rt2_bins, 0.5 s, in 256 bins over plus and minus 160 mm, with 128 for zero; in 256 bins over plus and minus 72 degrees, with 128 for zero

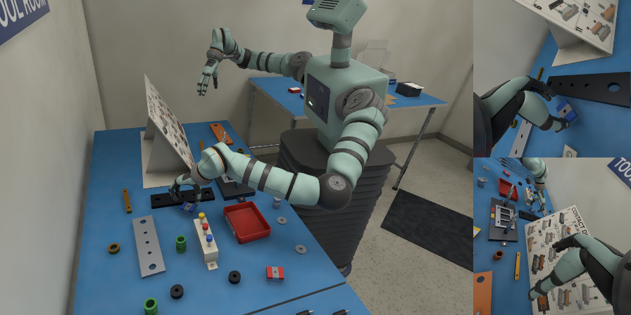R 491 -167 241, 0 0 -100, 63 77 0, 81, tips 13 -10 103, 18 89 104, 3 90 105. L 603 253 50, 0 0 -100, -86 51 0, 50, tips 12 -8 105, 18 -70 106, 4 -70 105. Base. Camera 629 914 619, -21 -82 -53, -98 20 7

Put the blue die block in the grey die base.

0 128 128 128 128 128 128 0 128 128 128 128 128 128 128 128 128 127 128 109 128 128 128 97 128 128 128 128 128 128 128 128 128 128 128 128
